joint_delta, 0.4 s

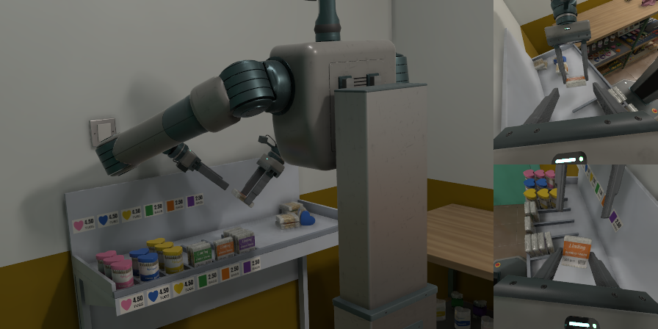R joints 83 46 -115 112 -115 23 7, 582 -94 149, 26 61 -75, 94 -35 3, 65. L joints 64 27 -72 82 -70 68 -69, 609 -16 215, -24 -71 -66, -93 35 -4, 86. Torso joints 921. Base. Camera -991 999 630, 80 -56 -19, -58 -81 -5

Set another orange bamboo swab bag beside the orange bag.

R500500500500500500500497 L484471479499464467517492 B500500500
